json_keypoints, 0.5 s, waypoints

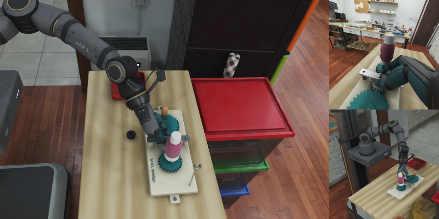R 627 -154 47, 61 -7 -79, -10 -99 2, 9, tips 14 24 105, 14 54 106, 5 38 53. Base. Camera 501 -580 673, 16 64 -76, 99 -13 10
{"arm": {"points": [554.0, -144.6, 141.4, 628.6, -138.9, 46.5, 625.7, -168.1, 46.9], "thumb": [13.6, 24.0, 104.7], "index": [14.1, 53.8, 106.4], "middle": [5.2, 38.0, 52.7]}, "base": [0.0, 0.0, 0.000]}

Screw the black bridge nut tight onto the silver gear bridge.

{"arm": {"points": [541.6, -147.9, 185.4, 587.6, -122.2, 75.9, 596.4, -158.9, 77.6], "thumb": [12.5, 18.3, 104.7], "index": [13.0, 60.9, 105.5], "middle": [5.2, 36.3, 60.2]}, "base": [0.0, 0.1, 0.000]}
